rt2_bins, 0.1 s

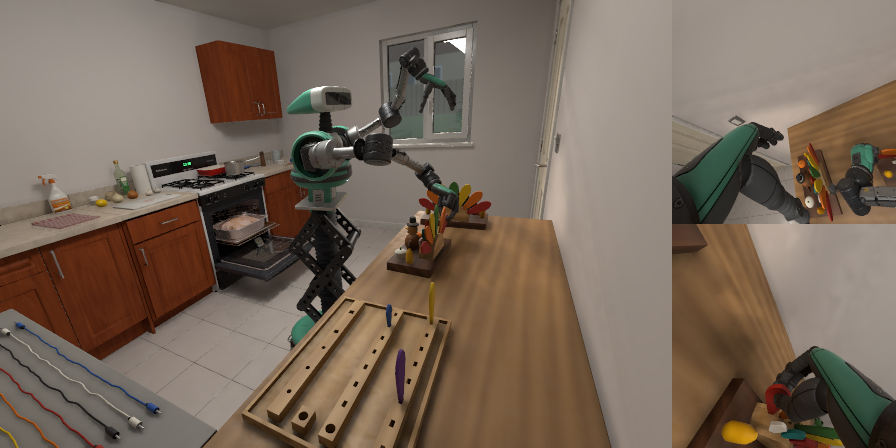R 529 -211 995, -11 -58 -80, 95 -30 9, 0, tips 15 37 124, 24 51 125, 5 53 125, -10 43 56, -22 42 51. L 491 -40 1394, 0 0 -100, -100 0 0, 96, tips 15 12 123, 21 -106 124, 4 -106 125, -13 -107 122, -28 -104 102. Base. Camera 423 -1414 1402, -25 91 -33, 97 24 -8

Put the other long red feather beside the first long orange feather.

0 127 127 127 128 128 128 254 128 128 128 128 128 128 128 128 128 128 128 128 128 128 128 128 128 128 128 128 128 0 128 128 128 128 128 128 128 128 128 128 128 128 128 128 128 128 128 128
